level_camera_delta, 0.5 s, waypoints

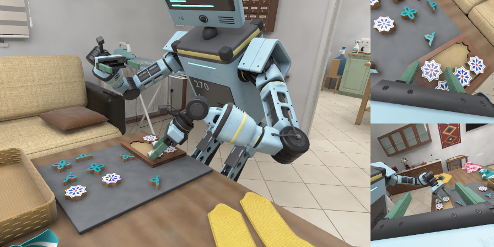R -224 159 989, 70 7 -71, -71 6 -70, 110. L -77 397 784, -63 77 3, 5 0 100, 65. Base. Camera 442, 2 35 94, 100 -6 0

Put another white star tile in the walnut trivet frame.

L460479453500478500500 B500500500
